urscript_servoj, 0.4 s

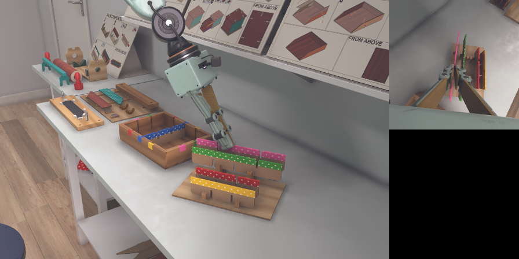R joints 44 44 92 -23 17 34, 723 -729 113, 26 -41 -87, -85 -53 0, 3. Torso joints 12. Camera 122 -1495 584, 50 76 -41, 84 -55 -1
servoj([0.7730, 0.7712, 1.6022, -0.4061, 0.2897, 0.5997])
rq_move(251)
set_torso([0.012])

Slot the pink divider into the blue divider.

servoj([0.7618, 0.7299, 1.6184, -0.4184, 0.3180, 0.6333])
rq_move(255)
